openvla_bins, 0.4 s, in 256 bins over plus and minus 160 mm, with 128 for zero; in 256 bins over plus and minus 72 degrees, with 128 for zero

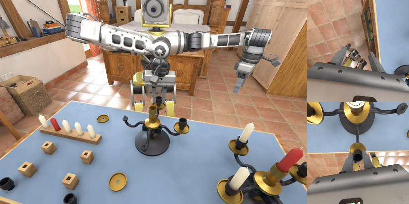R 23 -11 595, -2 81 59, -100 -3 2, 26. L 390 -69 654, -1 81 59, -67 43 -60, 67. Base. Camera 488, 1 -81 -59

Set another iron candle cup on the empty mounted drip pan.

127 128 128 127 200 179 38 128 128 128 128 128 128 155 128 128 128
